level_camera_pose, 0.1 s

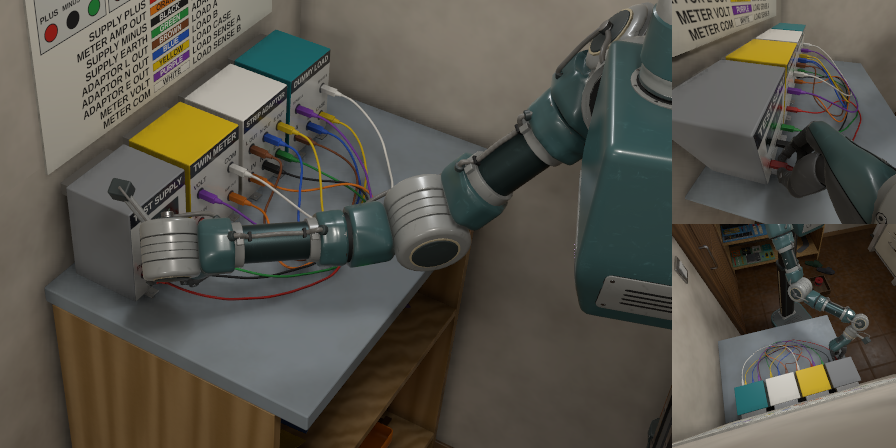R -189 1052 1152, -48 84 24, 58 10 81, 0, tips 10 39 122, 16 61 127, 7 45 63, -10 43 56, -22 42 51. Base. Camera 1104, 4 63 77, 100 -6 0
R453763538452584524558510581000t500500500i500500500m500500500r500500500l500500500 B500500500

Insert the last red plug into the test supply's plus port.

R456755536451584523556511582000t498500500i499501499
